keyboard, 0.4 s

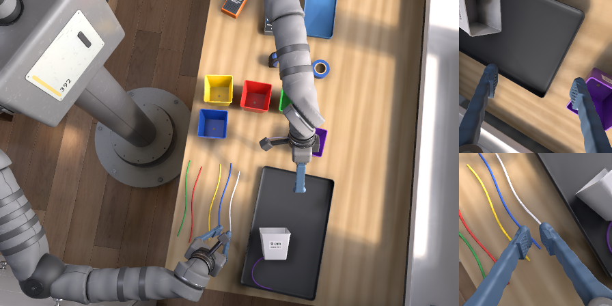R -24 1124 -62, 30 87 39, 84 -4 -55, 13. L 196 1060 121, 11 91 -40, 6 40 92, 107. Camera 1211, 0 99 16, 100 0 0

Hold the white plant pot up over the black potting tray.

R> d50 f10 s52 e14 l1 L> a11 f3 s25 k4 q13 j10
